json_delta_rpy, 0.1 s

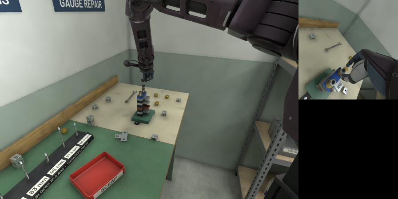R 229 -640 1017, 0 0 -100, -26 -97 0, 14, tips 13 20 104, 13 57 106, 5 37 62, -8 34 56, -18 33 50. Base. Camera 380 105 1344, -21 -86 -47, -97 22 2

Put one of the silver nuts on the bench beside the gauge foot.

{"arm": {"position": {"x": 0.4, "y": -0.2, "z": -3.5}, "grip": 0.18}}
